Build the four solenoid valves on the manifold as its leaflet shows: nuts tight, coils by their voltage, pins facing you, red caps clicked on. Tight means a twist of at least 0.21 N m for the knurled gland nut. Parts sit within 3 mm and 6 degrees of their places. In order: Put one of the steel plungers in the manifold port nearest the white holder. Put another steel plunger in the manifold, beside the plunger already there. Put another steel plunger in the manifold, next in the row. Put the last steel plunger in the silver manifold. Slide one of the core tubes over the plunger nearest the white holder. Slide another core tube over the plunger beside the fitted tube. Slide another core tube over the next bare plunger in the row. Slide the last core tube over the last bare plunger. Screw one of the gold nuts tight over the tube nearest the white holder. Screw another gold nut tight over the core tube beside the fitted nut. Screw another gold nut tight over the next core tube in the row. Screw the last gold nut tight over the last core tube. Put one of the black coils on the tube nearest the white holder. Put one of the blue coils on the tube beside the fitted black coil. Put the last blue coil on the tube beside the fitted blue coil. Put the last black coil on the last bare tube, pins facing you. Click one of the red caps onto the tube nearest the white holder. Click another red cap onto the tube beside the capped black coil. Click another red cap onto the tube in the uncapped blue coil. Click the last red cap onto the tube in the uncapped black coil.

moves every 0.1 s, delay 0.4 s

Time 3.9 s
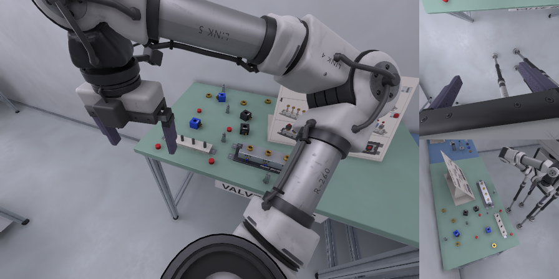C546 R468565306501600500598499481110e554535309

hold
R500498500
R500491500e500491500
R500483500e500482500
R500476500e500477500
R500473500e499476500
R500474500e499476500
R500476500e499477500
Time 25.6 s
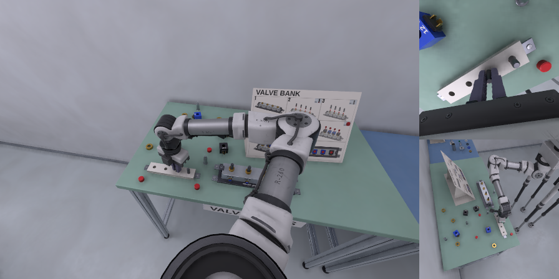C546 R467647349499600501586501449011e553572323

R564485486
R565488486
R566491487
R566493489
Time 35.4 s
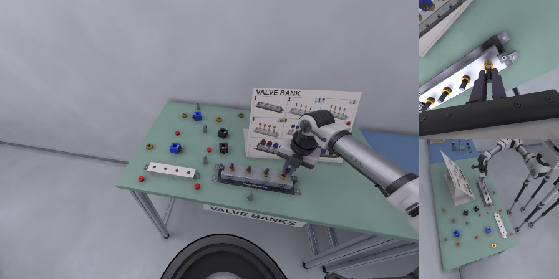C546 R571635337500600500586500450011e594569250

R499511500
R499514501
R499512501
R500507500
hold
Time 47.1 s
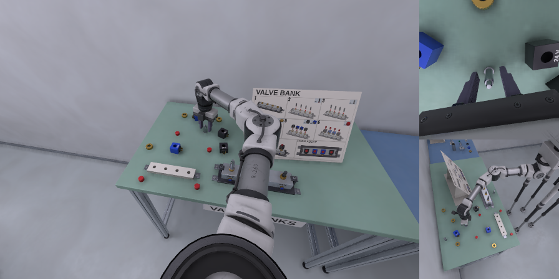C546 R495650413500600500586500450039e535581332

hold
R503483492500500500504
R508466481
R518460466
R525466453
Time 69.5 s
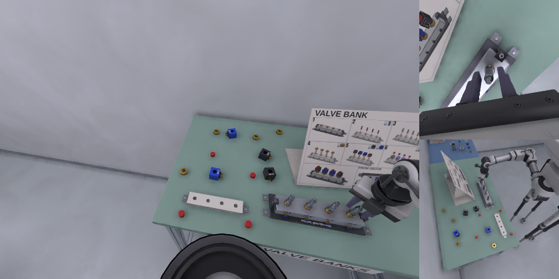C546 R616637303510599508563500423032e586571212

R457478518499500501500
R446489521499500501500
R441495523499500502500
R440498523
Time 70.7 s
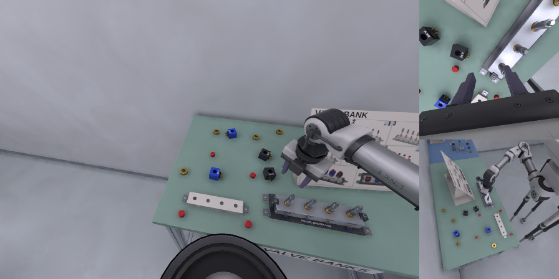C546 R563622323506600504563499422054e590557233

R439512519500500502500
R439512519
R439512519499500502500
R439513518
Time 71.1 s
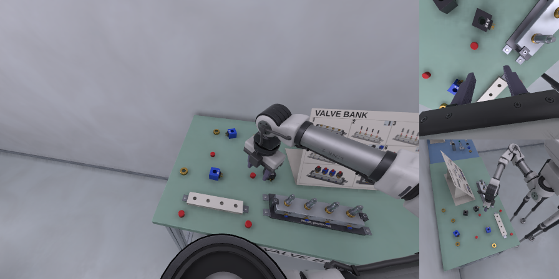C546 R538626331505600503563499423054e591555256

R439513518499500501500
R439514517499500502500
R439514517
R442514517
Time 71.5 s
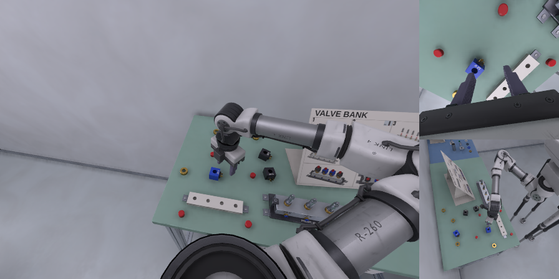C546 R512632339503600502563499423054e584556283

R451512514500499501500
R463509511
R480505506500500501500
hold
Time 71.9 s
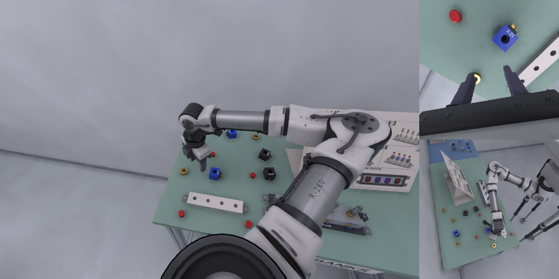C546 R486637346501600500563499423054e568560308

hold
hold
hold
hold
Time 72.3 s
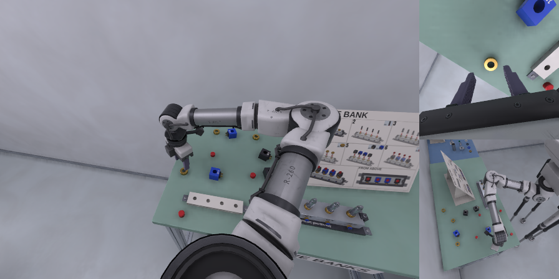C546 R473641350501600500563499423054e556563320

R501514499
R501528497e501519503
R501532497e501520503
R501527499
R501516499
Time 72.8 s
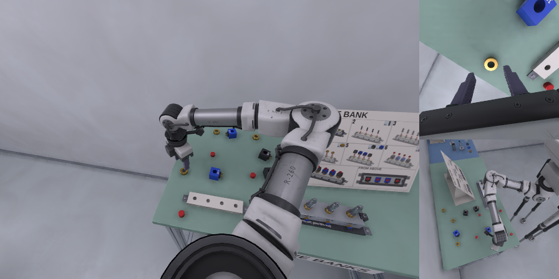C546 R473641350500600500563500423054e556563320

R500506499
hold
R500500500500500500466
hold
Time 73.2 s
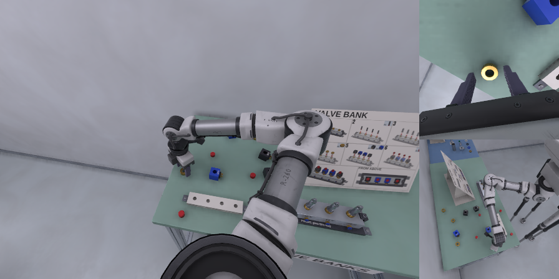C546 R473653349500600500564500423054e556571321

hold
hold
hold
hold
hold
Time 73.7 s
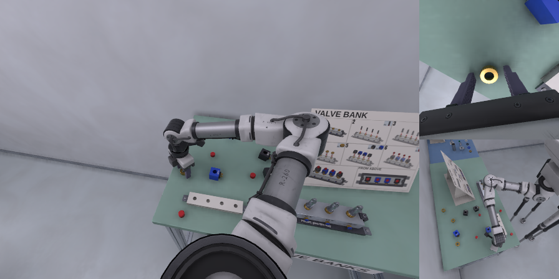C546 R474654349500600500564500423054e556571321

hold
R507483498500499500500
R516467494500498500500
R531462488500496500500
R543466483500494500500
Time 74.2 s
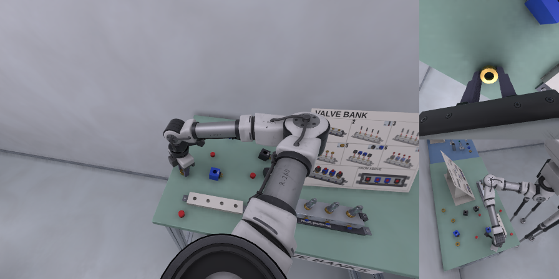C546 R474654349500600500564500423031e556571321

R552472481499493500500
R555477480499493500500
R557481480500494500500
R558483479500494500500
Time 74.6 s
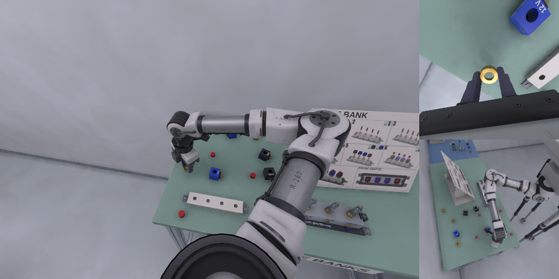C546 R480644347500600500566500425031e563565315

R559485479499494499500
R559487478499494499500
R558489478500494500500
R558489477500494500500
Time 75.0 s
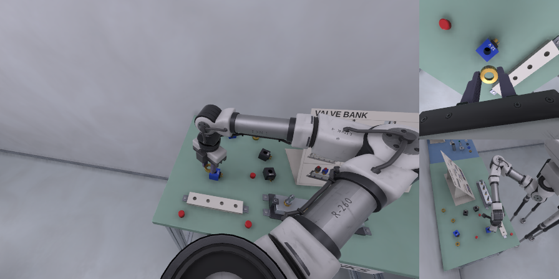C546 R503633338500600500573501432031e580558292

R558490476500495500500
R558493475499495499500
R557497475499495499500
R555501475499495499500
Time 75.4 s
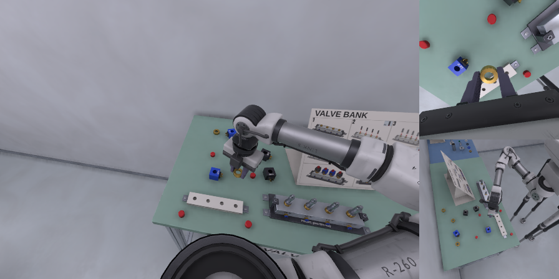C546 R528627329500600500579500439031e590557264

R546505479500496500500
R534507484500497500500
R518505492
R506502498
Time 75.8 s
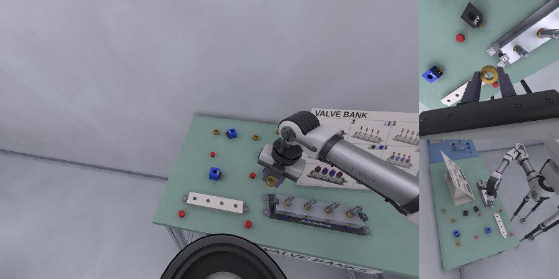C546 R552624319500600500583500445031e591560238

hold
hold
R499501498
R498504497
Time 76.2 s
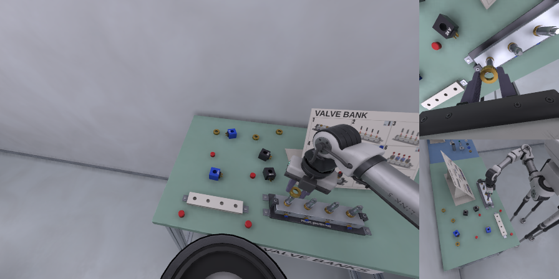C546 R567626312499600500586501449031e590563225

R498510498
R500515500
R500517500
R500515500
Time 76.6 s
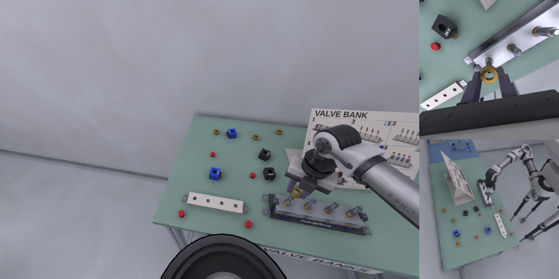C546 R567627312500600500586500449031e590563224

R499509500
R500503500
hold
hold
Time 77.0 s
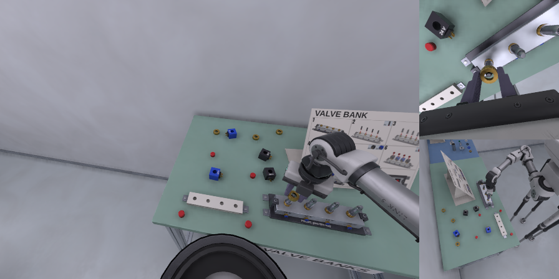C546 R567632311500600500586500449031e590566224

R500505500500482500500
R500511500500464500500
R500513500500457500500
R500513500500460499500
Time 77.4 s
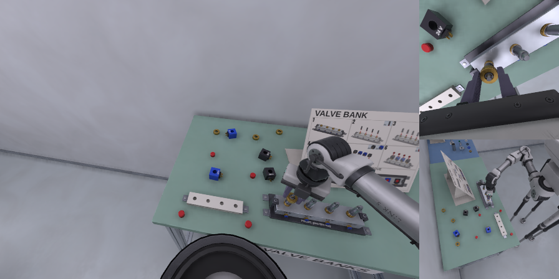C546 R566635311500600500586500449031e590567224

R500511500500475499500
R500509500500494500500
R500505500500523500500
R500501500500547500500e500502501
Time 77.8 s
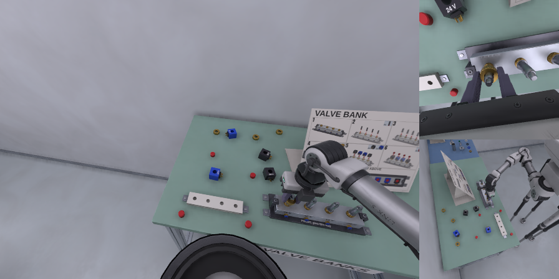C546 R566639311500600500600500495031e591570225

R500500500500558500500
R500500500500560500500
R500500500500560500500
R500500500500560500500e500501500
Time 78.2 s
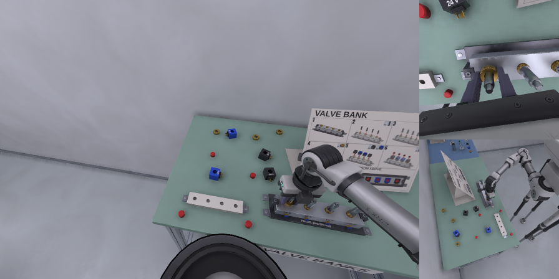C546 R566642311500600500599500486031e591572225

R500500500500561500500
R500500500500561500500
R500500500500560500500
R500500500500560500500e500502500
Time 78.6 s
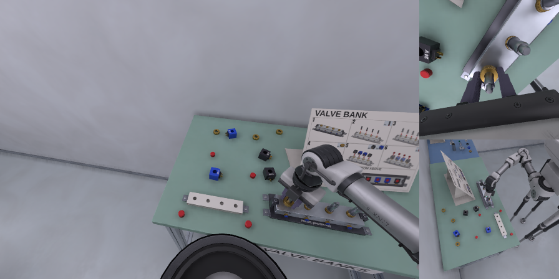C546 R566642311500600500553500415031e591571225

R500500501500560500500
R500500501500560500500
R500500501500561500500
R500500500500561500500
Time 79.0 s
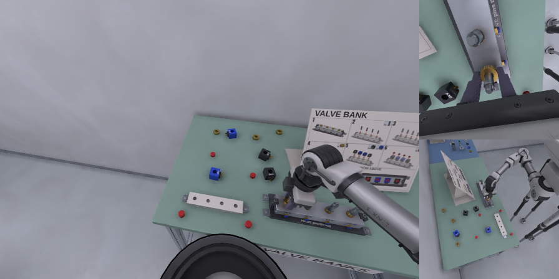C546 R566642311500600500468500405031e591571225

R501500500500560500500
R501500500500560500500e500502500
R501500500500561500500
R500500500500561500500
